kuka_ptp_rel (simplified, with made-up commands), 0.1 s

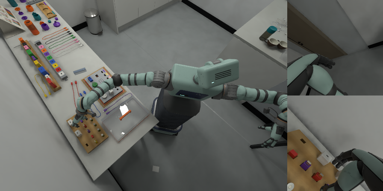R joints 6 74 33 78 83 -90 44, 434 -700 105, -2 1 -100, 79 -62 -2, 54, tips 13 6 105, 20 72 105, 5 73 106. L joints -12 93 73 128 139 -117 79, 351 369 306, 0 0 -100, -100 0 0, 81, tips 13 10 103, 18 -89 104, 3 -90 105. Torso joints 165. Base. Camera 591 -296 1019, -44 -3 -90, -18 98 6

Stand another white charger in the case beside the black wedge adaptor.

R: PTP_REL {A1 6.88, A2 -0.32, A3 -5.15, A4 -6.07, A5 -1.91, A6 2.15, A7 -3.06}
L: PTP_REL {A1 -0.02, A2 -0.08, A3 0.07, A4 0.08, A5 0.05, A6 -0.07, A7 0.05}
